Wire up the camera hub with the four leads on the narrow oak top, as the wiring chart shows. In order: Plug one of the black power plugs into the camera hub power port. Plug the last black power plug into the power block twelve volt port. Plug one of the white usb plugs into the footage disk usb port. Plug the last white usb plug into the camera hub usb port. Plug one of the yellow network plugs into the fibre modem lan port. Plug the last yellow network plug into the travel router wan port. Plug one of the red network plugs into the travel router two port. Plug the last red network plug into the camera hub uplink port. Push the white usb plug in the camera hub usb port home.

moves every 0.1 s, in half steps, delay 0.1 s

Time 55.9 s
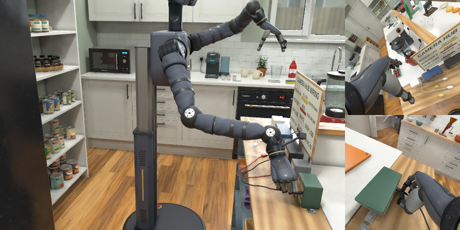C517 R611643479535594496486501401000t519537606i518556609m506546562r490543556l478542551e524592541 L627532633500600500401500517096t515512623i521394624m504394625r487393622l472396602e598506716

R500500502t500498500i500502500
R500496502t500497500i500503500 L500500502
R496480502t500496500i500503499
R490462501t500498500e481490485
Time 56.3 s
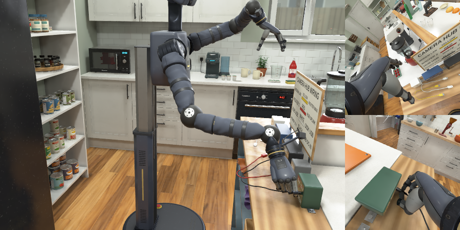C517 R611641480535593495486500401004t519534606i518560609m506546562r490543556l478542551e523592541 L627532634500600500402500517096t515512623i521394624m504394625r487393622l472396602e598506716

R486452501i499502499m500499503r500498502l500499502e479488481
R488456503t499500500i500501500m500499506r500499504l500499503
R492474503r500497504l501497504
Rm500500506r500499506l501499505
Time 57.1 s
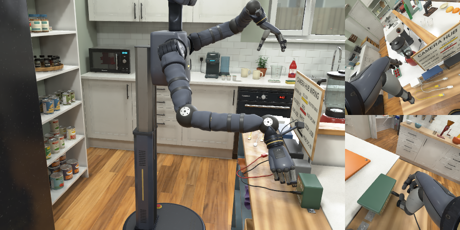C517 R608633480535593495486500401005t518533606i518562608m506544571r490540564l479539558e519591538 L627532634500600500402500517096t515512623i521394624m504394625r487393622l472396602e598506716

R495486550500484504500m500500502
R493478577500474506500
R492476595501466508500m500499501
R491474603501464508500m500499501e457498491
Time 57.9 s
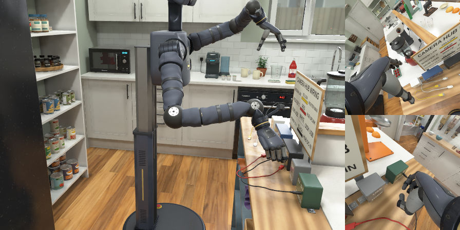C517 R605624515525597507527499404004t518533606i518561608m506543574r490540566l478539559e505591536 L627532634500600500402500517096t515512623i521394624m504394625r487393622l472396602e598506716

R494478599499460510500
R494480597497462508500
R494482597497462508500e504492494
R494482595497462508500
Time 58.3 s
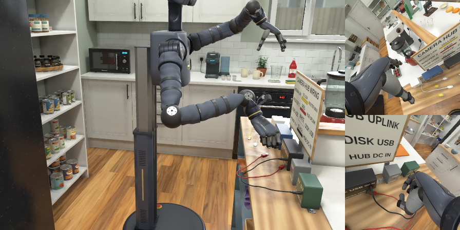C517 R603620536517598510554499416004t518533606i518561608m506543574r490540566l478539559e504590535 L627532634500600500402500517096t515512623i521394624m504394625r487393622l472396602e598506716

R494482595495462508500
R494486595494462506500
R492488595494462506500
R494488595494462506500
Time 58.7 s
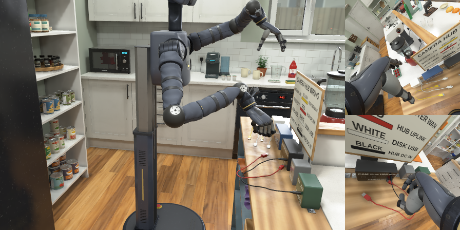C517 R601617559507599509577500437004t518533606i518561608m506543574r490540566l478539559e508591536 L627532634500600500402500517096t515512623i521394624m504394625r487393622l472396602e598506716

R494490595494462504500
R494492593494462504500
R494496593494462504500
R494500593492462505500
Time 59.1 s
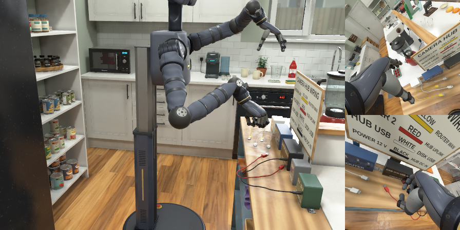C517 R599615579502600505592500461004t518533606i518561608m506543574r490540566l478539559e515594540 L627532634500600500402500517096t515512623i521394624m504394625r487393622l472396602e598506716

R494506589492466503500e538512522
R495508573494472502500
R495508552496480500500
R498506526500490500500
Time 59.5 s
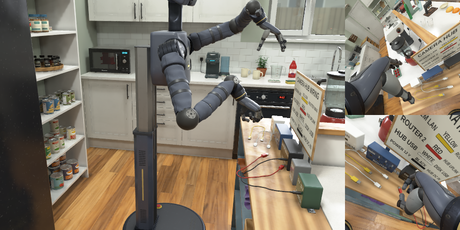C517 R598616593500600500598500480004t518533606i518561608m506543574r490540566l478539559e521596544 L627532634500600500402500517096t515512623i521394624m504394625r487393622l472396602e598506716

R499502508
hold
R500500500500500500500
R500500500
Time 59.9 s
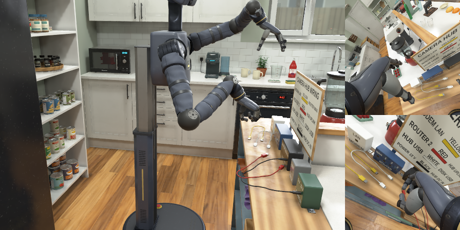C517 R598617595500600500598500482004t518533606i518561608m506543574r490540566l478539559e521597544 L627532634500600500402500517096t515512623i521394624m504394625r487393622l472396602e598506716

B500500496
B500500490
B500500483
B500500477
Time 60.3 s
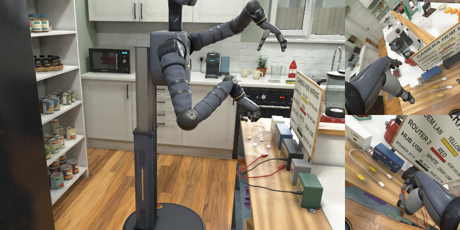C517 R596617592500600500598500479004t518533606i518561608m506543574r490540566l478539559e518596544 L626532630500600500402500521096t515512623i521394624m504394625r487393622l472396602e600506713

R498500496 L498500496 B500500470
B500500464
B500500458
B500500452
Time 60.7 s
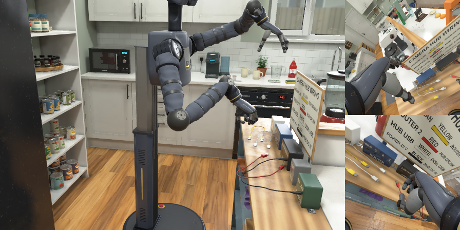C517 R589617582500600500595500470004t518533606i518561608m506543574r490540566l478539559e506596542 L623532617500600500405500530096t515512623i521394624m504394625r487393622l472396602e605506702

B500500447
B500500442
L498500498 B500500437
B500500432
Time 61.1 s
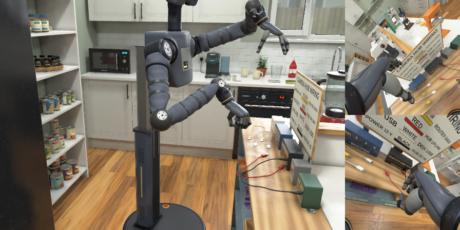C517 R576617567500600500589500454004t518533606i518561608m506543574r490540566l478539559e487596541 L615532595500600500411500546096t515512623i521394624m504394625r487393622l472396602e611506682

R498500498 B500500429
B500500425
B500500422
L498498500 B500500419
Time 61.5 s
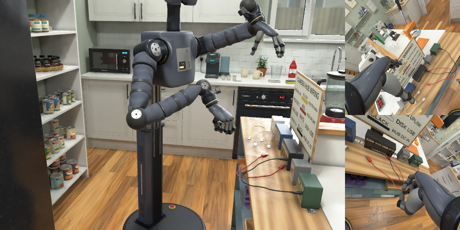C517 R554617551500600500576500436004t518533606i518561608m506543574r490540566l478539559e462596546 L598532570500600500423500564096t515512623i521394624m504394625r487393622l472396602e615506656

B500500417
B500500416
L498500500 B500500415
B500500414
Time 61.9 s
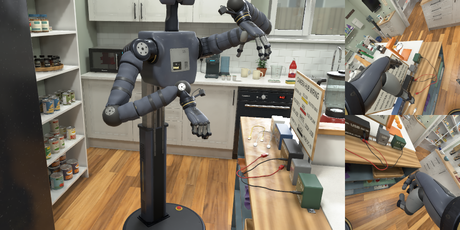C517 R526617539500600500558500419004t518533606i518561608m506543574r490540566l478539559e436596557 L574532547500600500442500581096t515512623i521394624m504394625r487393622l472396602e611506626

B500500413
B500500414
B500500415
B500500416
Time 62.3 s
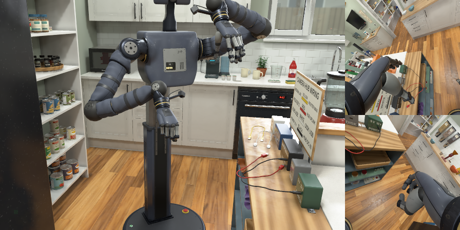C517 R496617535500600500535500406004t518533606i518561608m506543574r490540566l478539559e413596575 L544532530500600500464500593096t515512623i521394624m504394625r487393622l472396602e600506597

B500500418
B500500421
B500500424
B500500427
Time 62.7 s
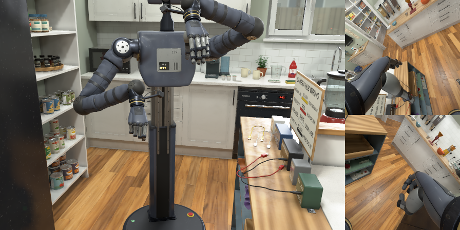C517 R464617539500600500509500400004t518533606i518561608m506543574r490540566l478539559e396596597 L509532521500600500490500600096t515512623i521394624m504394625r487393622l472396602e583506574

B500500431
B500500436
B500500440
B500500445
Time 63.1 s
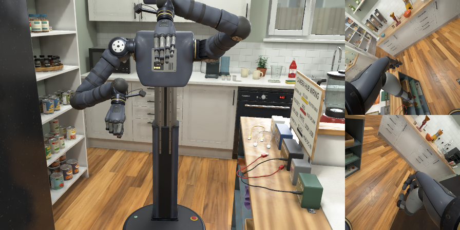C517 R445617546500600500493500400004t518533606i518561608m506543574r490540566l478539559e387596617 L486532521500600500507500600096t515512623i521394624m504394625r487393622l472396602e565506558

R502498500 L504500500 B500500451
B500500457
B500500462
R502500500 B500500468
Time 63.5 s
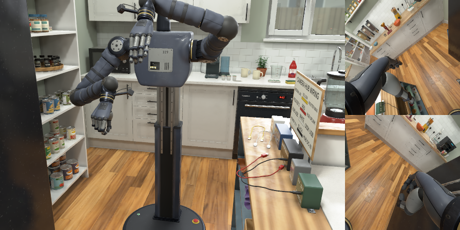C517 R431617553500600500479500402004t518533606i518561608m506543574r490540566l478539559e383596632 L469532523500600500520500598096t515512623i521394624m504394625r487393622l472396602e552506549

R502500500 B500500475
B500500482
B500500488
R504500498 L504498500 B500500494
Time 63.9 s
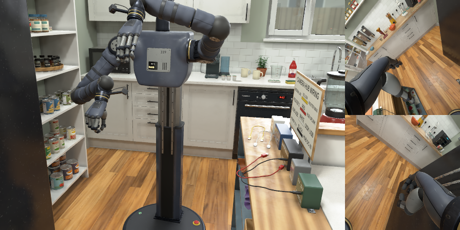C517 R425617557500600500473500404004t518533606i518561608m506543574r490540566l478539559e382596638 L461532525500600500526500596096t515512623i521394624m504394625r487393622l472396602e545506546

B503500499
R502500500 B509500502
B516500503
B523500504
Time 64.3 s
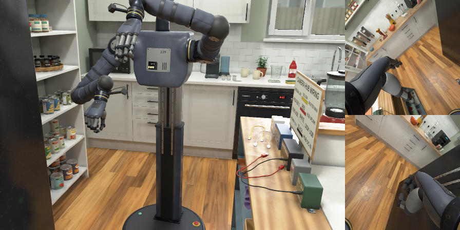C517 R425616554500600500473500404004t518533606i518561608m506543574r490540566l478539559e381597635 L461531522500600499526501596096t515512623i521394624m504394625r487393622l472396602e545506542

B530501505
B537501506
B543501505
L502502496 B549500505
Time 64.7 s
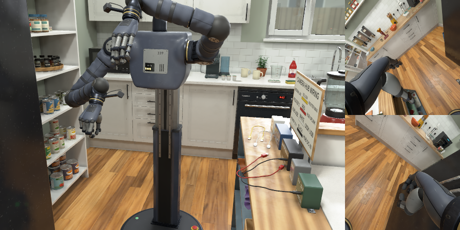C517 R423617538500600500475500403004t518533606i518561608m506543574r490540566l478539559e377597618 L459531506500600500524500597096t515512623i521394624m504394625r487393622l472396602e543506529

B554500506
B559501508
B563501510
B566501509
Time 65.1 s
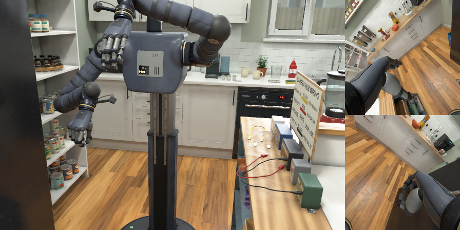C517 R419617512500600500478500403004t518533606i518561608m506543574r490540566l478539559e372597591 L456532481500600500522500598096t515512623i521394624m504394625r487393622l472396602e540506506

B569501508
B571501509
B572501509
B572501510
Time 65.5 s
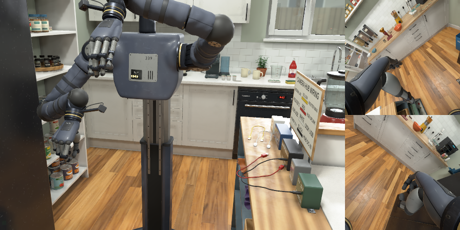C517 R415617476500600500481500402004t518533606i518561608m506543574r490540566l478539559e367596558 L454532447500600500519500598096t515512623i521394624m504394625r487393622l472396602e537506478

L500500500 B572501510
B571501510
B570501509
B567501509
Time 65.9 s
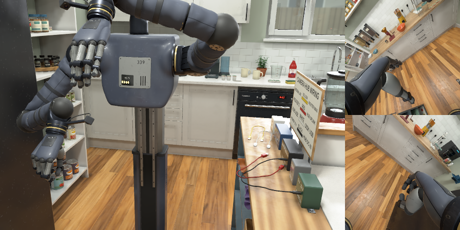C517 R414617448500600500484500401004t518533606i518561608m506543574r490540566l478539559e362597524 L453532420500600500516500599096t515512623i521394624m504394625r487393622l472396602e535506450

B563500508
B559500508
B555500508
B550500508
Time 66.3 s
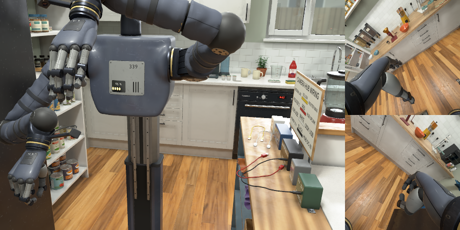C517 R412617421500600500486500401004t518533606i518561608m506543574r490540566l478539559e359597496 L452532394500600500514500599096t515512623i521394624m504394625r487393622l472396602e533506426

B545500507
B539500507
B532500505
B525500503
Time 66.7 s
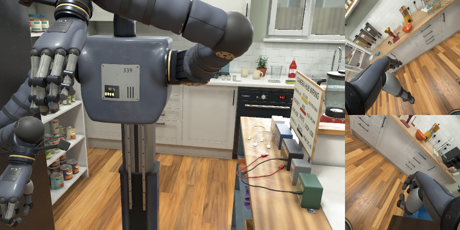C517 R412617401500600500488500401004t518533606i518561608m506543574r490540566l478539559e357597477 L452532374500600500512500599096t515512623i521394624m504394625r487393622l472396602e533506410

B518500503
B510500502
B503500502
B499500507
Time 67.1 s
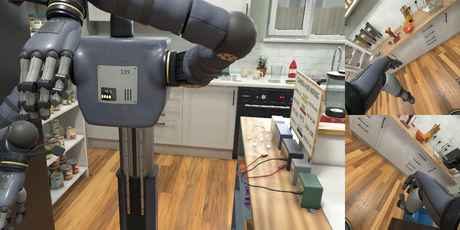C517 R412617398500600500488500401004t518533606i518561608m506543574r490540566l478539559e357597472 L452532371500600500512500599096t515512623i521394624m504394625r487393622l472396602e533506405

B498500515
B497500524
L504500498 B496500533
R504500498 B495500541
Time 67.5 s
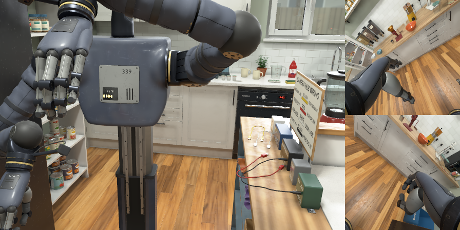C517 R419617396500600500494500400004t518533606i518561608m506543574r490540566l478539559e359596466 L460532372500600500505500600096t515512623i521394624m504394625r487393622l472396602e539506411

B494500549
L504498504 B493500555
B492500562
L502500502 B491500568
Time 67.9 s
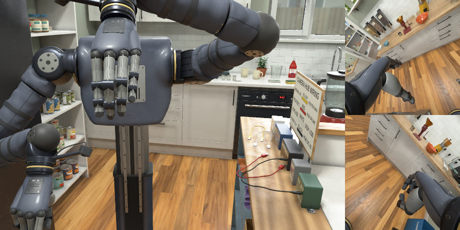C517 R440617393500600500513500401004t518533606i518561608m506543574r490540566l478539559e367597452 L486532377500600500487500599096t515512623i521394624m504394625r487393622l472396602e553506427

R502500500 B491500573
B490500577
B490499580
B489499583
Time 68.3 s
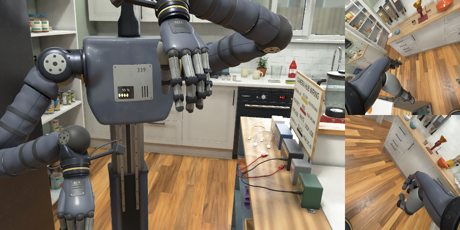C517 R463617393500600500532500405004t518533606i518561608m506543574r490540566l478539559e381597436 L511532387500600500467500595096t515512623i521394624m504394625r487393622l472396602e569506452

R500498502 L500498504 B489499584
B489499585
B490499584
B490499582
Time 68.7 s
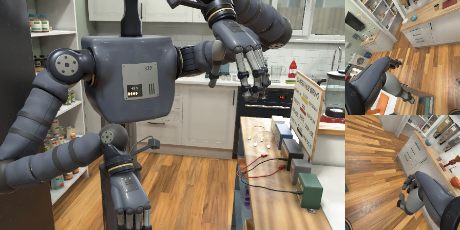C517 R491617401500600500555500416004t518533606i518561608m506543574r490540566l478539559e401597422 L539532407500600500445500583096t515512623i521394624m504394625r487393622l472396602e579506484

B490499579
B490499576
B491499572
B491500566
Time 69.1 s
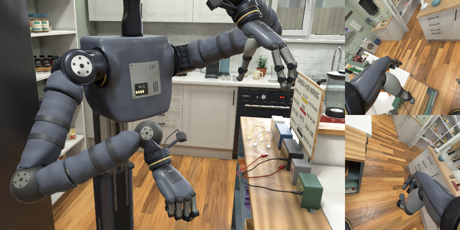C517 R516617415500600500574500433004t518533606i518561608m506543574r490540566l478539559e422597414 L561532433500600500426500567096t515512623i521394624m504394625r487393622l472396602e581506515

L498500498 B492500560
R498500498 B493500553
B494500546
B495500538
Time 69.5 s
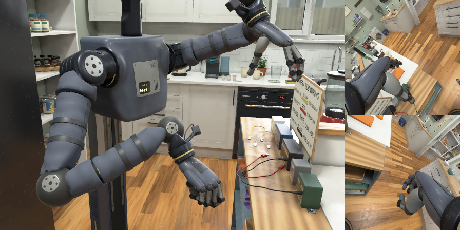C517 R528617426500600500583500444004t518533606i518561608m506543574r490540566l478539559e437597411 L570532449500600500417500556096t515512623i521394624m504394625r487393622l472396602e578506536

B496500530
R498500498 B498500521
L498500498 B499500511
L498500494
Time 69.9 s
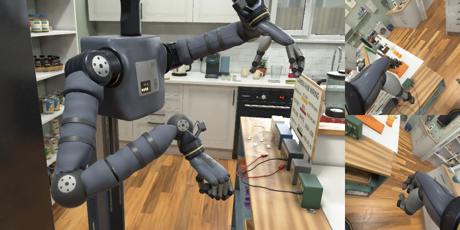C517 R533617431500600500586500449004t518533606i518561608m506543574r490540566l478539559e444597410 L574532458500600500414500550096t515512623i521394624m504394625r487393622l472396602e575506545

hold
R498500498
hold
hold
